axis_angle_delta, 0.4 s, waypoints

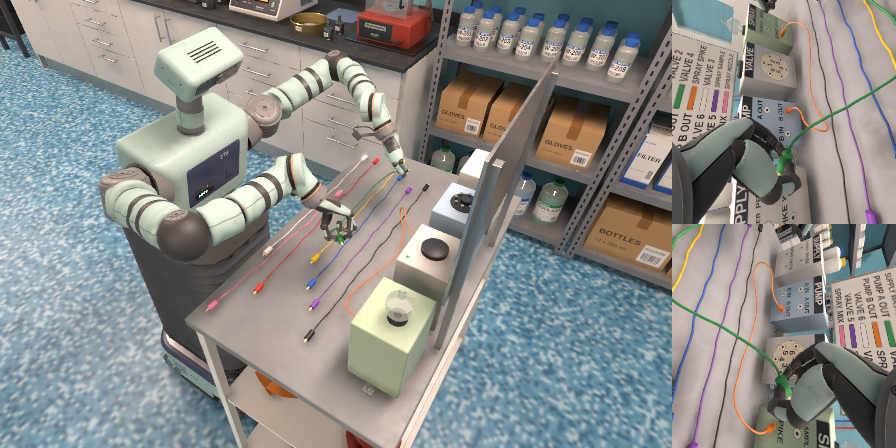R 517 12 138, 34 -35 -87, 71 71 -1, 3, tips 14 28 90, 15 49 91, 5 38 52. L 516 344 133, 33 35 -88, -72 70 1, 3, tips 15 -27 90, 15 -49 91, 5 -38 53. Base. Camera 887 -601 864, -39 62 -68, 84 54 1

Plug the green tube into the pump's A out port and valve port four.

right position: 0.0 -1.3 0.0; rotation: 0.92 0.39 0.03 0.9; gripper: 0.0; thumb: 0.0 0.5 -0.3; index: 0.1 -0.5 -0.2; middle: 0.0 0.0 0.0
left position: 0.0 -1.3 0.4; rotation: 1.00 0.00 -0.07 0.7; gripper: 0.0; thumb: 0.0 -0.4 -0.2; index: 0.1 0.4 -0.2; middle: 0.0 0.0 0.1
base: 0.0 0.4 0.0
